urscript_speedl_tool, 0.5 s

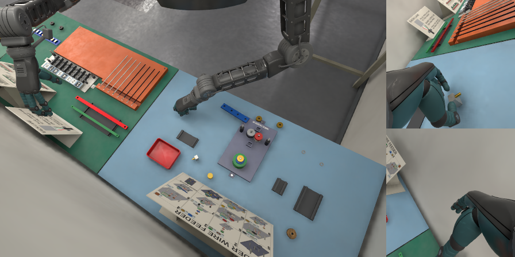R -507 563 379, 0 100 0, -6 0 -100, 96, tips 15 -12 123, 21 106 124, 4 106 125, -13 107 122. L -126 943 510, 0 100 -1, 99 0 14, 15, tips 17 -26 106, 17 -68 107, 6 -43 74, -10 -41 66. Base. Camera 974, -9 91 40, 100 10 0

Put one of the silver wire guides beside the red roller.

speedl(in_tool([0.000, 0.000, 0.000, 0.00, 0.00, 0.00]), a=5) # right
rq_move(0) # right
set_thumb([0.000, 0.000, 0.000]) # right
set_index([0.000, 0.000, 0.000]) # right
set_middle([0.000, 0.000, 0.000]) # right
set_ring([0.000, 0.000, 0.000]) # right
speedl(in_tool([0.000, 0.000, 0.018, 0.00, 0.00, 0.00]), a=5) # left
rq_move(215) # left
set_thumb([0.000, 0.000, 0.000]) # left
set_index([0.000, 0.000, 0.000]) # left
set_middle([0.000, 0.000, 0.000]) # left
set_ring([0.000, 0.000, 0.000]) # left
set_base([0.000, 0.000, 0.000])
